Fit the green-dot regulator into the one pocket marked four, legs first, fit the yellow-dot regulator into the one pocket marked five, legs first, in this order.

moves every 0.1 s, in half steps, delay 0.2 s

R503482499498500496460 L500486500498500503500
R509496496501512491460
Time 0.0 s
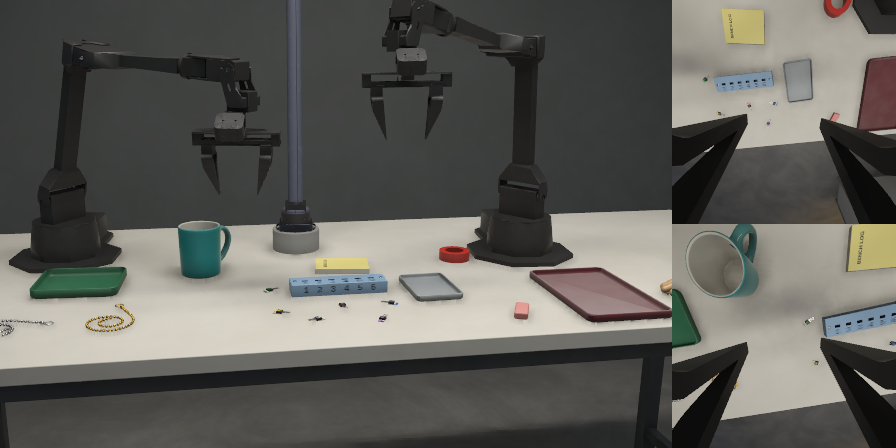C514 R456570583498600501600502506066 L530545580502600501600498505066

R519518493506530487460
R530550490513556482500
R534578483522576480500
R536592480526590481500
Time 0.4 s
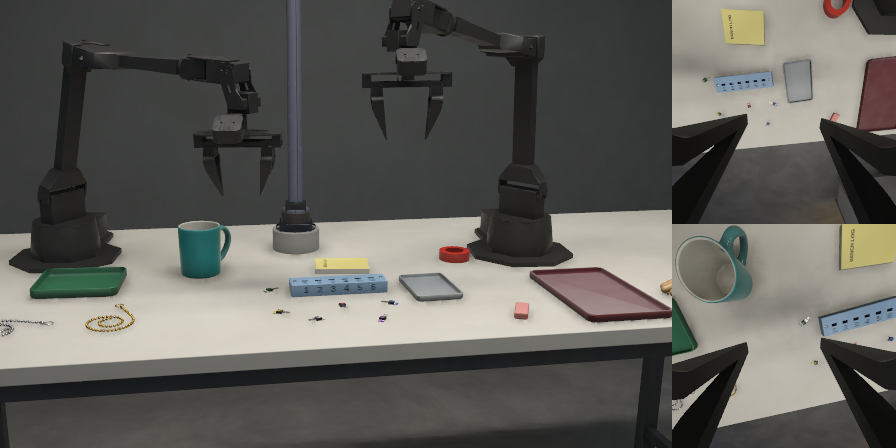C514 R458572583502600503600498498066 L530545580502600502600498505066

R535594477528596482468
R531588477528594485500
R525580478526588485500
R520568479521572489500
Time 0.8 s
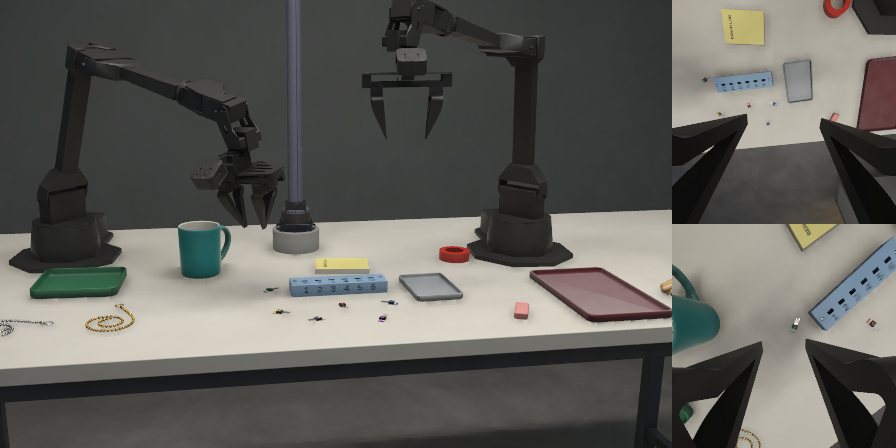C514 R464587580514598513586494450035 L530545580502600502600498505066

R513556482515554491500
R507538488510534495500
R504520493
R503504495
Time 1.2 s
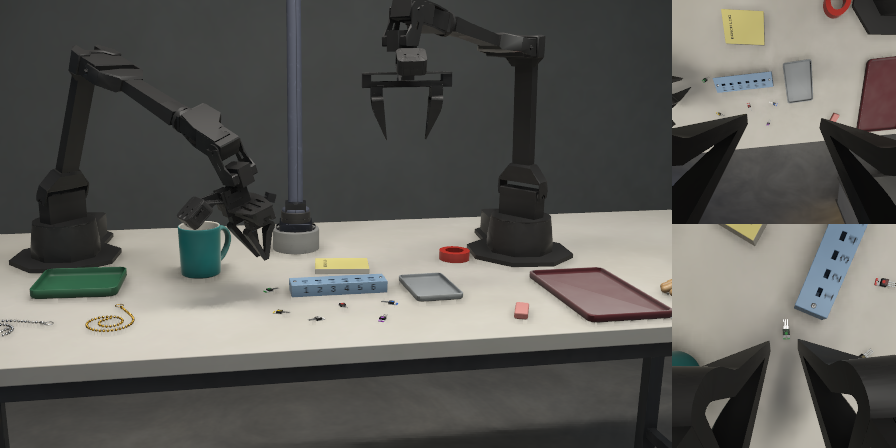C514 R466599578524596516563498422025 L530545580502600502600498505066

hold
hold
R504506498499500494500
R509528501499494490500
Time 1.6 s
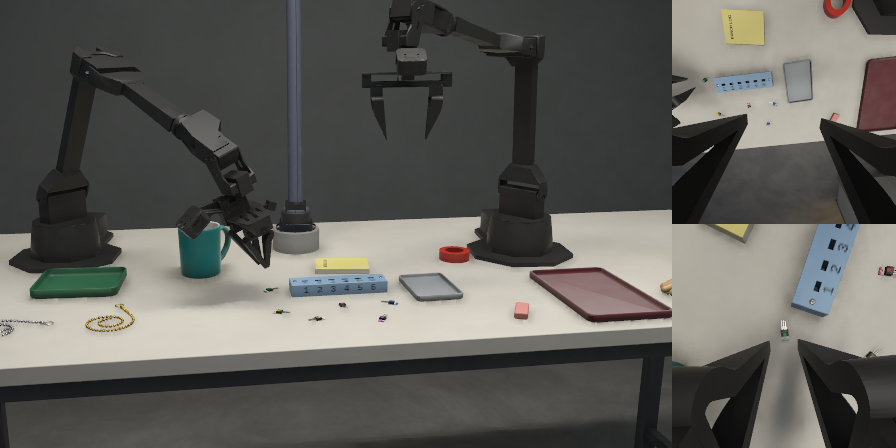C514 R467602578525595517557499418025 L530545580502600502600498505066

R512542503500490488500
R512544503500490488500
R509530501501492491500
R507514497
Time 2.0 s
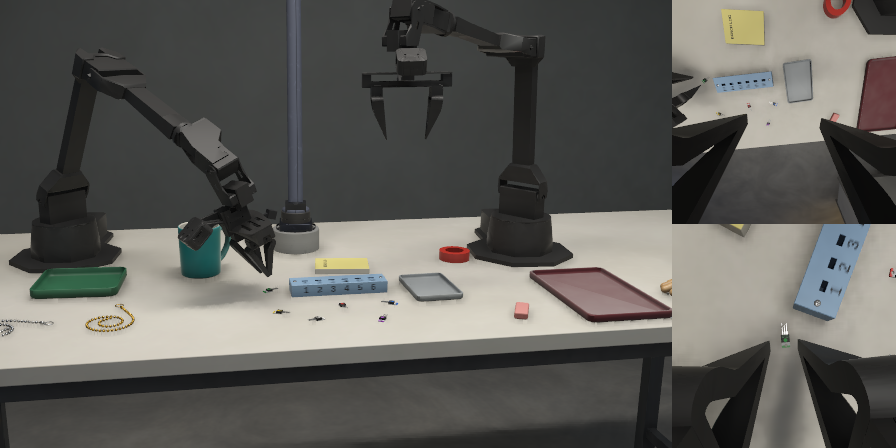C514 R467606578528594518560498420025 L530545580502600502600498505066

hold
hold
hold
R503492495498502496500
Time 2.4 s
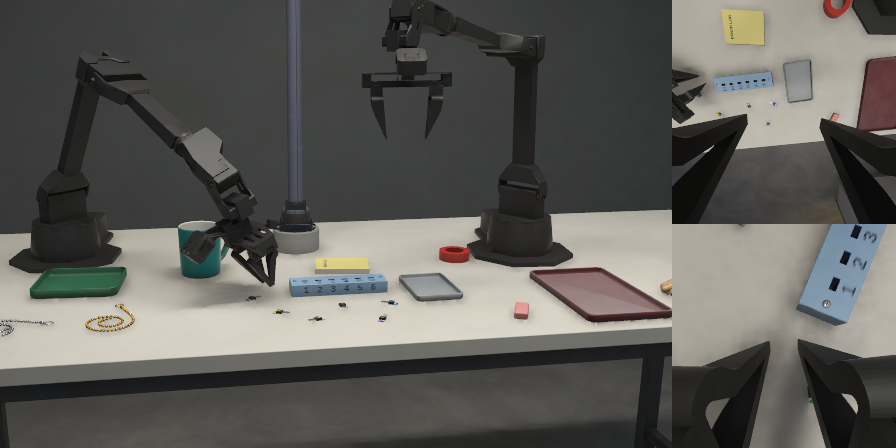C514 R468611579529594520563497422025 L530545580502600502600498505066

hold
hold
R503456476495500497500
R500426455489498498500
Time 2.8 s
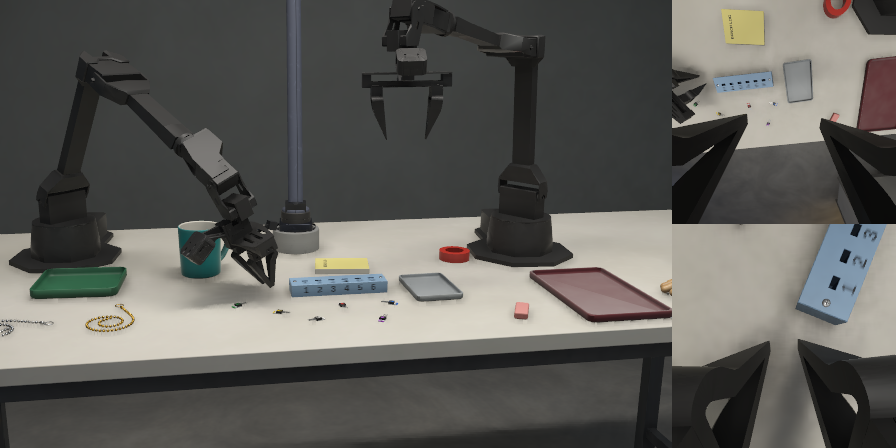C514 R468611579530594519563496422025 L530545580502600502600498505066

R485420425484494507500
R468430400483490513500
R456440393481492519500
R453454398483494520500
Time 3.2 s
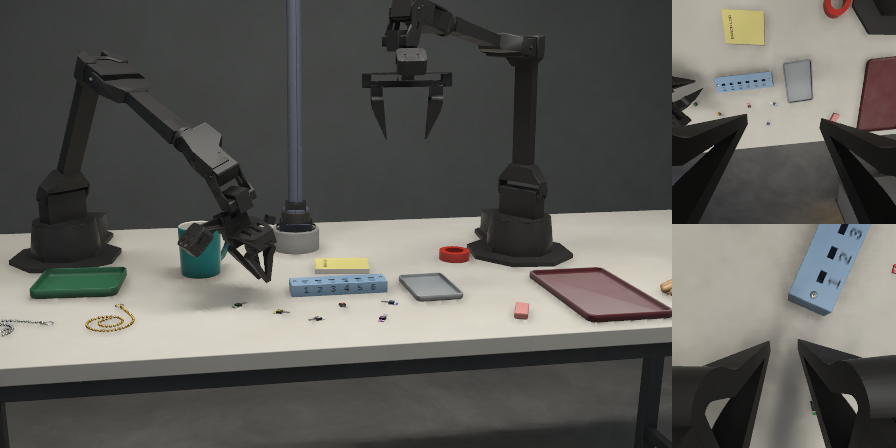C514 R467608576526595518565497424025 L530545580502600502600498505066

R461474419485496517500
R474486439488496509500
R488492462
R499490476493498500500
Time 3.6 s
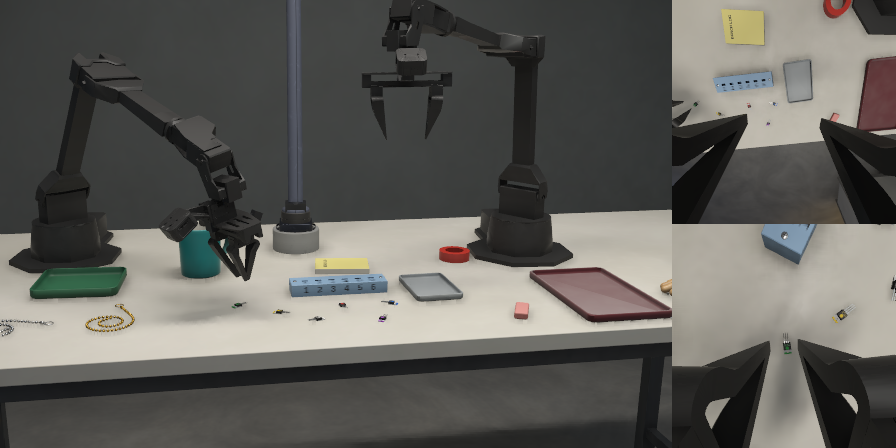C514 R459602561514598512568499426025 L530545580502600502600498505066

hold
hold
R502516497498496496500
R497546501499492497500
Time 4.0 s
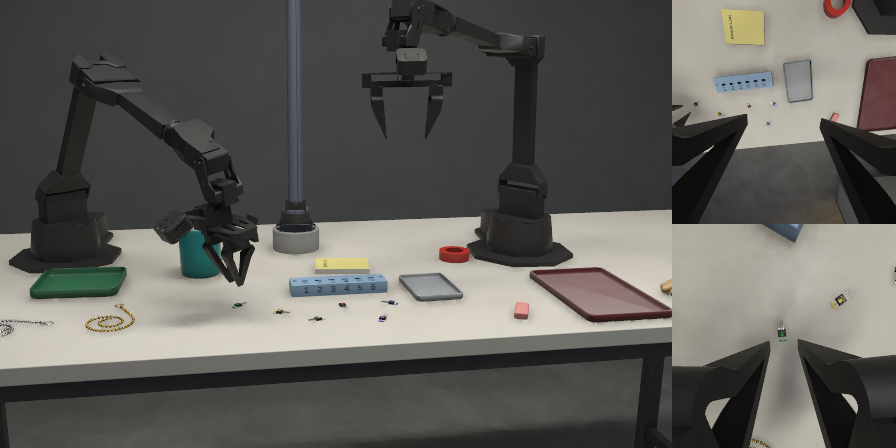C514 R457604557511599509569499427025 L530545580502600502600498505066

R495564504501490498500
R493558503500490500500
R497534498
hold
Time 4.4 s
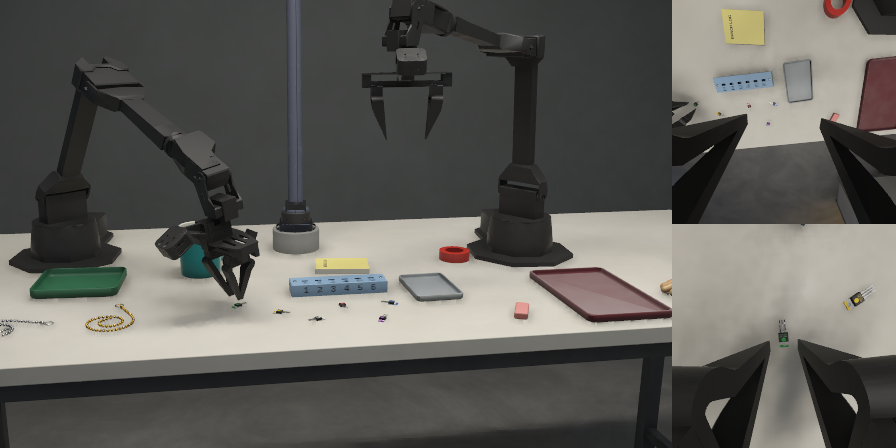C514 R456611558510599510572500430025 L530545580502600502600498505066

hold
R508496498
R514492499497500498500
R519492500
R520494498
hold
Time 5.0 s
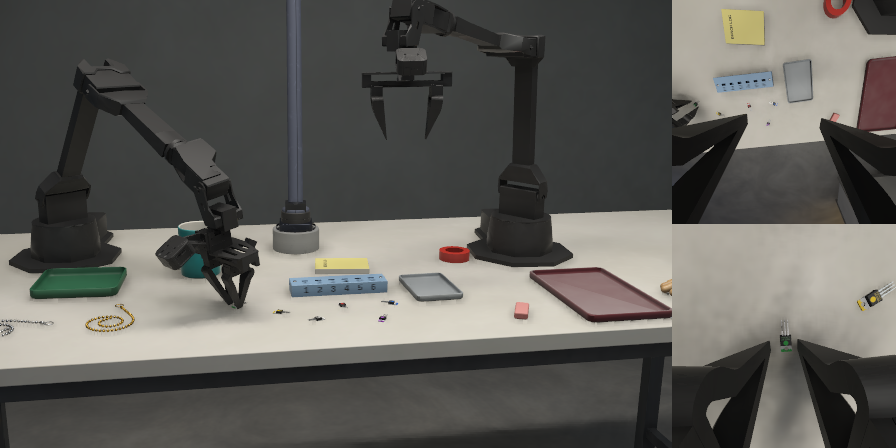C514 R456614558510599510573500432025 L530545580502600502600498505066

hold
R521476496494500494500
R521464496493500493500
R521472496494500494500
R517486499496500495500
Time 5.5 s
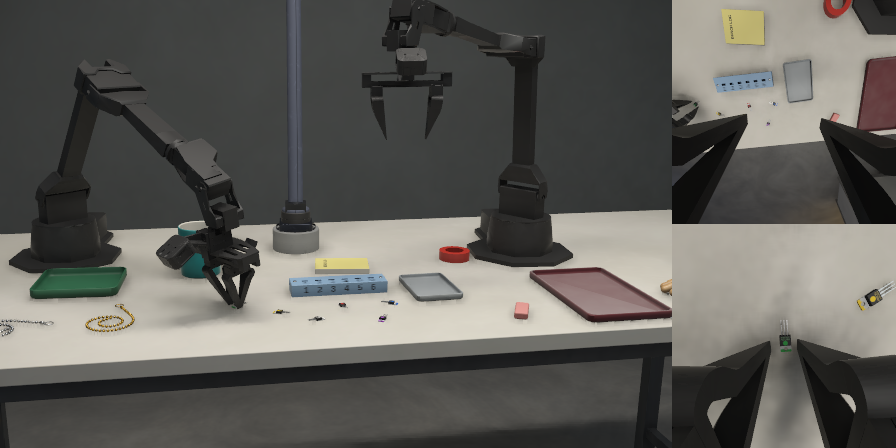C514 R456614558509599510573500431024 L530545580502600502600498505066

R515488495498500496500
hold
R512488496
hold
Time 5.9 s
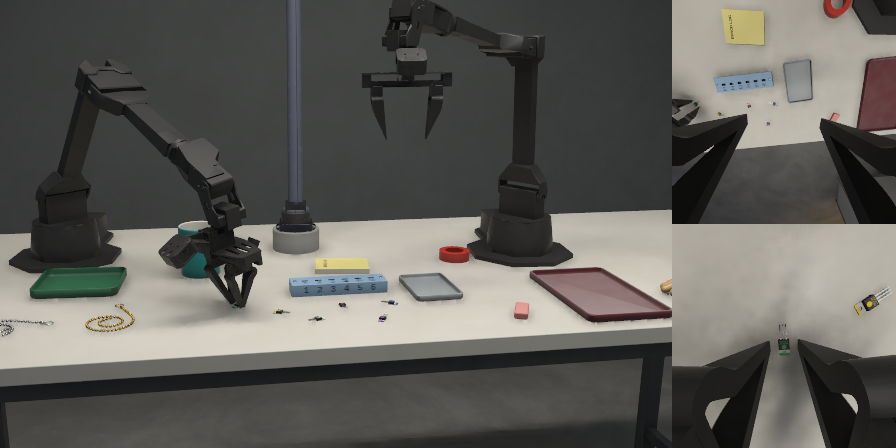C514 R457614558509599510573500431025 L530545580502600502600498505066

R512488496498500496475
hold
hold
hold
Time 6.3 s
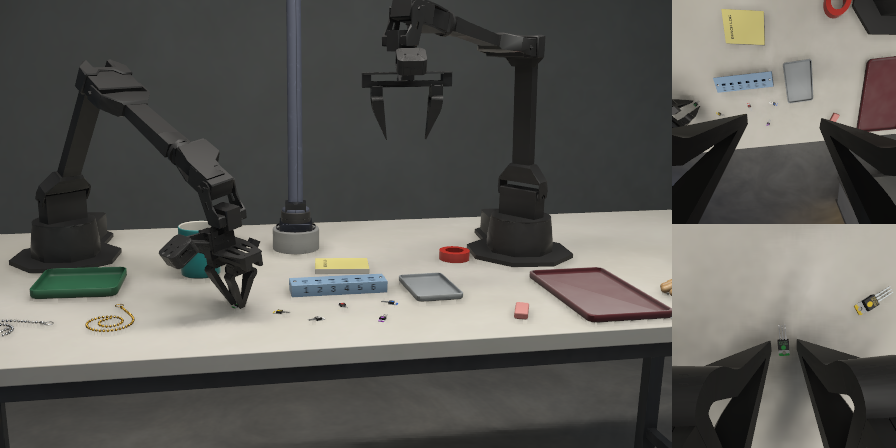C514 R457614558509599510573500431019 L530545580502600502600498505066

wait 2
R510486499
R510472495496500495500
R512456491494500494500
R512444491493500493500
R514438490
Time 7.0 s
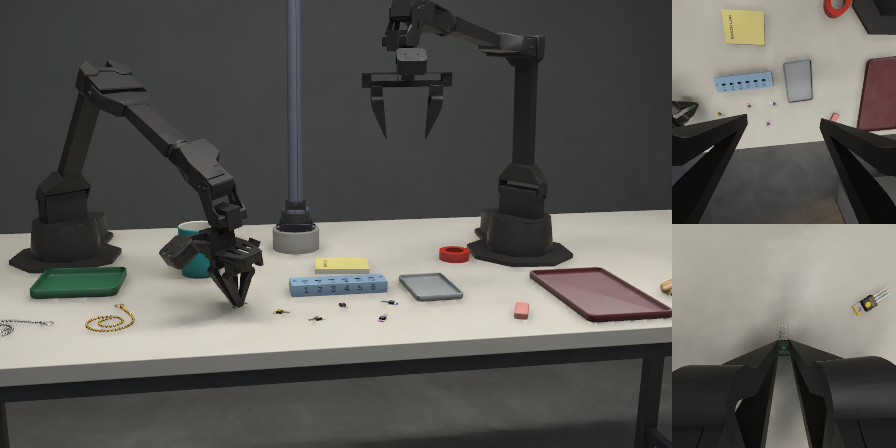C514 R457614558509599510573500431009 L530545580502600502600498505066

R514438490
hold
hold
hold
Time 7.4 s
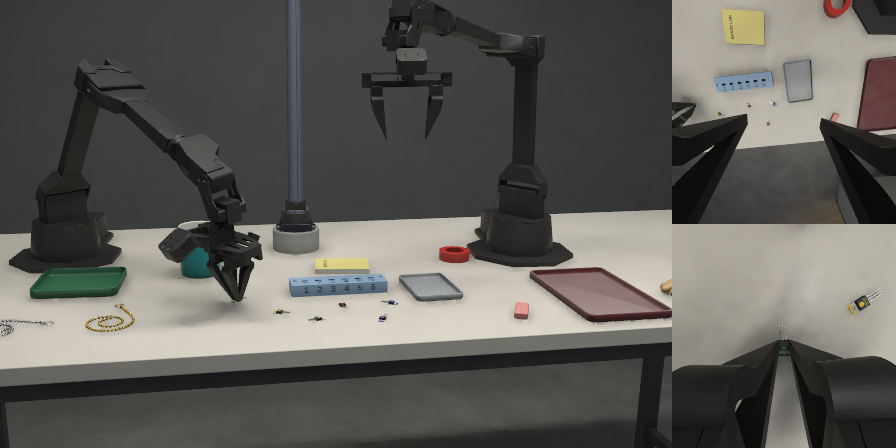C514 R457611558509599509573500431009 L530545580502600502600498505066

R515454498491474492500
R516450505488446493500
R518450513488410493500
R517454522487388494500
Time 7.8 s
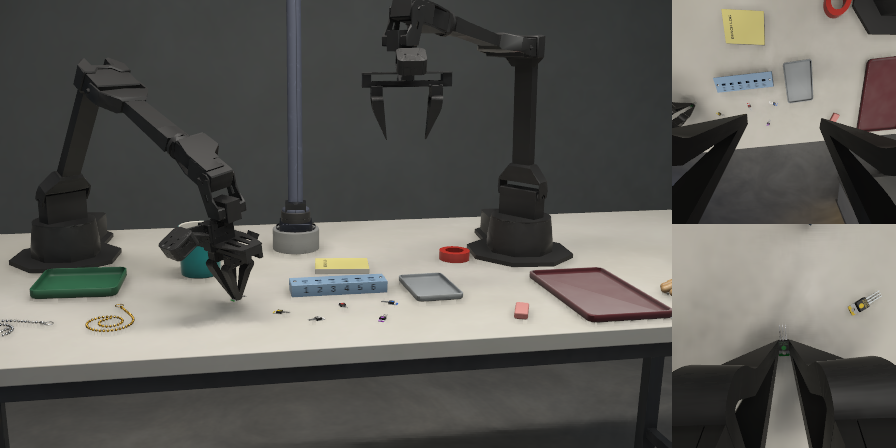C514 R457610558508599510577500436009 L530545580502600502600498505066

R513460529490374496500
R506468532492370498500
R504468531495368497500
R507470528497368498500
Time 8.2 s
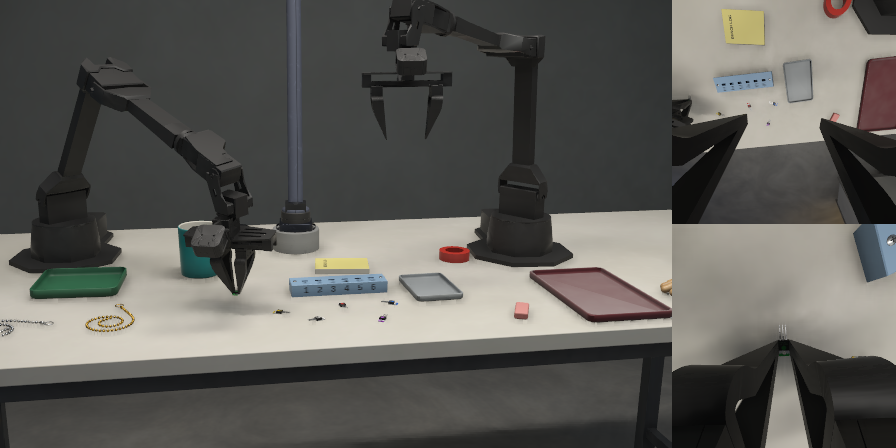C514 R457609563502599511600499494009 L530545580502600502600498505066

R505470526499370497500
R506472525501372498500
R506492520504386500500
R506514518505404503500
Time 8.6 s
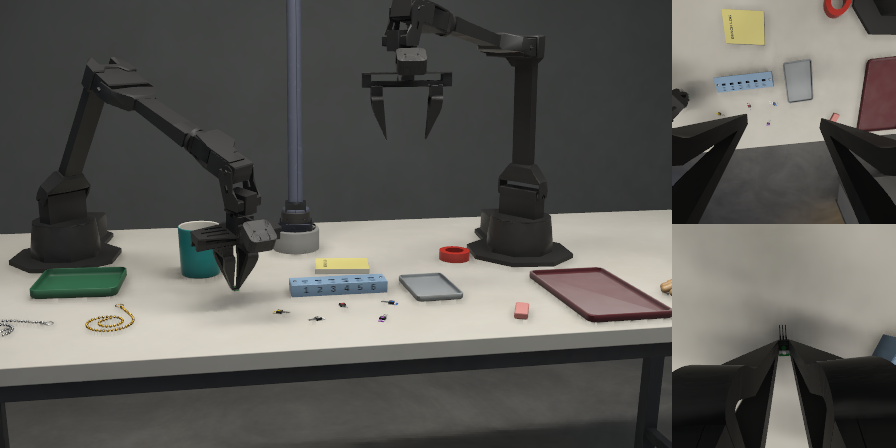C514 R456609568493599510577499564009 L530545580502600502600498505066

R507524511503438502500
R507524504
R508514498
R507508497
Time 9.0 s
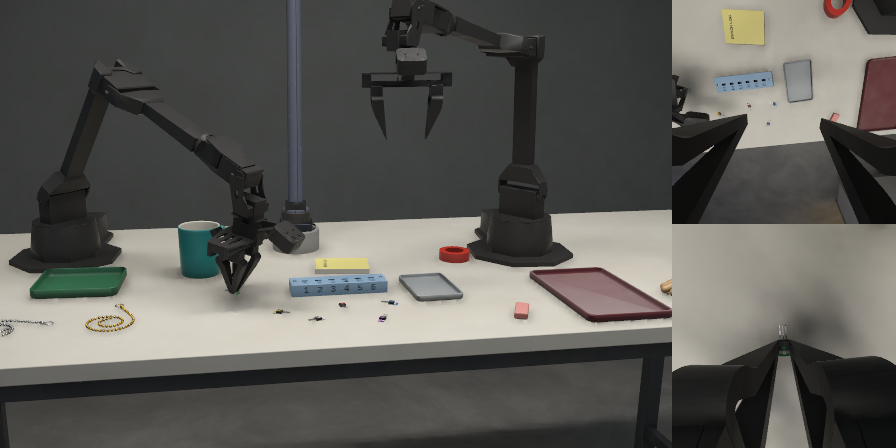C514 R455612571486599509539497592009 L530545580502600502600498505066

hold
hold
R504504498498498499516
hold
hold
